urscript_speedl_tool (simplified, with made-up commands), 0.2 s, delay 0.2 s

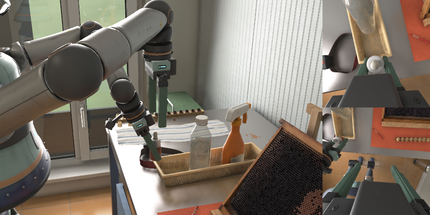R -8 342 801, 0 100 0, 26 0 -96, 80. L -12 554 996, 42 91 6, 16 0 -99, 34. Camera 660, 0 37 93, 100 0 0

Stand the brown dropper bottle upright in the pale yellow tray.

right: speedl(in_tool([0.000, 0.000, 0.000, 0.00, 0.00, 0.00]), a=5)
right: rq_move(0)
left: speedl(in_tool([0.058, -0.012, 0.140, 0.12, 0.02, -0.19]), a=5)
left: rq_move(254)
